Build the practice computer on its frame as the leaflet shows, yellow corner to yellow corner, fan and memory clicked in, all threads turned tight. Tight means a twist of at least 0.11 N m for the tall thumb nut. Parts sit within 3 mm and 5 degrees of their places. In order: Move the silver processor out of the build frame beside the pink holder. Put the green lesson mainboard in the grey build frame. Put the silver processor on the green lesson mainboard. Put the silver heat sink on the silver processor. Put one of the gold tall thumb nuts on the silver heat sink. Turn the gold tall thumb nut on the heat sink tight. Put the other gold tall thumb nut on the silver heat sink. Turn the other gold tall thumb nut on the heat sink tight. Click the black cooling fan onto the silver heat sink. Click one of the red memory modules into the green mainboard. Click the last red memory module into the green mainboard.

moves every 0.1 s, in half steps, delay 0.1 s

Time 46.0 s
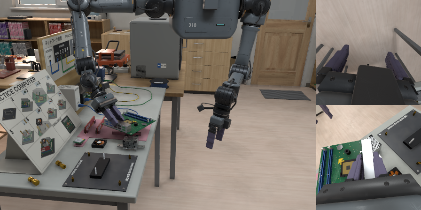C522 R462625506559566453437500422026e414513577 L563651512488599498445491417094e606596597

R472492474500538500500
R473492476501538499500
R473490476501536499500
R472490474500536500500
R472492474500536500500
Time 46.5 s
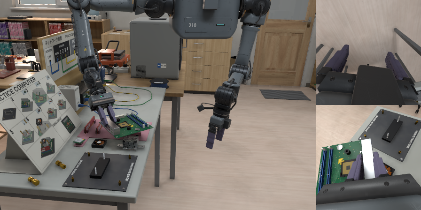C522 R454623499538566435414500449026e414511577 L563651512488599498445491417094e606596597

R472492477500536500500
R472492477500536500500
R470490479500536500500
R470490479500536500500
R473492479500536500500
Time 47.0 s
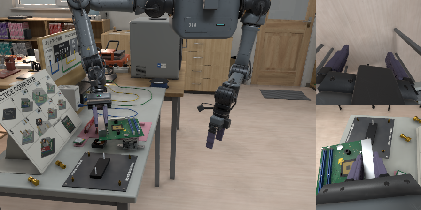C522 R446621493513566426402499482026e414512578 L563651512488599498445491417094e606596597

R476492482499532499500
R479492484499528499500
R483494489500520500500
R489496491501514499500
hold
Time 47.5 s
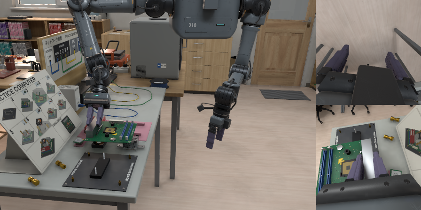C522 R440620488493566425400499508026e413514578 L563651512488599498445491417094e606596597

R499498499499502499500
hold
hold
R499504484
R497508463
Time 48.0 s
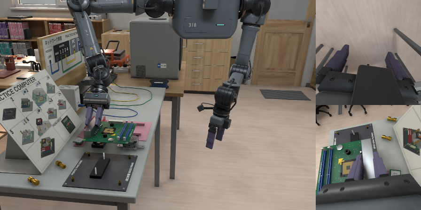C522 R440620488492566425400500510026e413516578 L563651512488599498445491417094e606596597

R496512445
R493516431
R493518419
R493520414
R494518421
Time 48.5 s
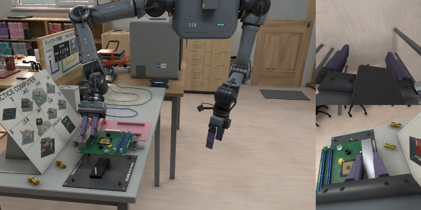C522 R438625470493566425400500510026e417537578 L563651512488599498445491417094e606596597

R496514436
R494510455
R496506470
R499502484
hold
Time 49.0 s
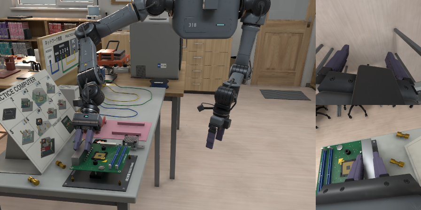C522 R437629455492566425400500510026e422548573 L563651512488599498445491417094e606596597

hold
hold
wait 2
R499496499
hold
hold
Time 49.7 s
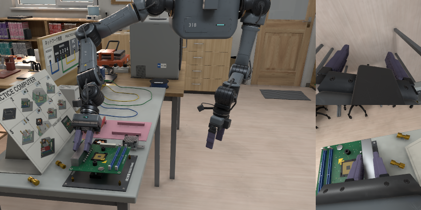C522 R437628455492566425400500510026e422548573 L563651512488599498445491417094e606596597

hold
R500500500
R500504500
R500506500
R500506500
R500508500
R500508500
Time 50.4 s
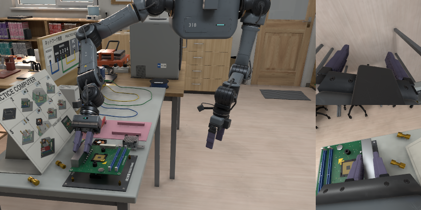C522 R437630455492566425401500510026e423549573 L563651512488599498445491417094e606596597

R500508500
R500508500
R500508500
R500508500
R500508500
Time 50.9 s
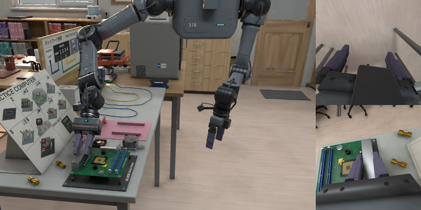C522 R437633455492566425400500510026e424551573 L563651512488599498445491417094e606596597

R500506500
R500506500
R500508500
R501508499
R500508500
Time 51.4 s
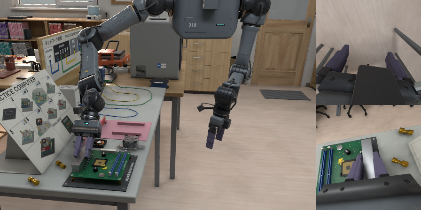C522 R437635456492566425400500510026e425553572 L563651512488599498445491417094e606596597

R500508500
R500508500
R500506500
hold
hold
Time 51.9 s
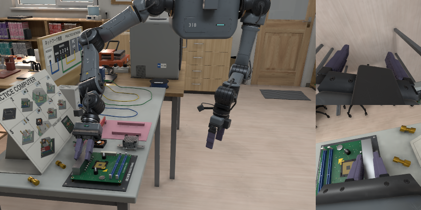C522 R437637455493566425400500510026e425554572 L563651512488599498445491417094e606596597

R500498500
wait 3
R499500499500500500510
hold
R500500500
hold
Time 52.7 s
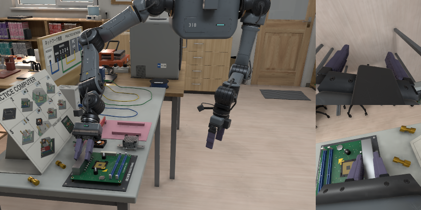C522 R437637455493565425400500510036e425554572 L563651512488599498445491417094e606596597

hold
hold
R500496503
R500480508
R497468523500502500500
R489468545500504500500
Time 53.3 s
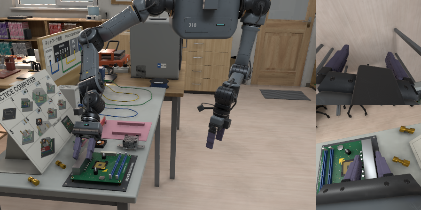C522 R437634457492565425401500510036e423550574 L563651512488599498445491417094e606596597

R483476568500508500500
R480486585500512500500
R477494593499514501500
R474496596497516500500
R474496596497516500519
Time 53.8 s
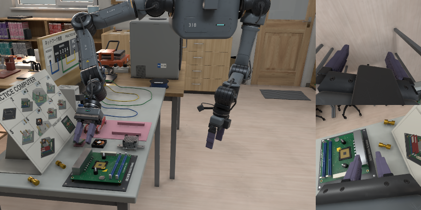C522 R432629478484565426402500520036e415530581 L563651512488599498445491417094e606596597

R474496596499514501500
R474496590499514501500
R477498579497512500500
R483500562497510500500
R489500545499508501500
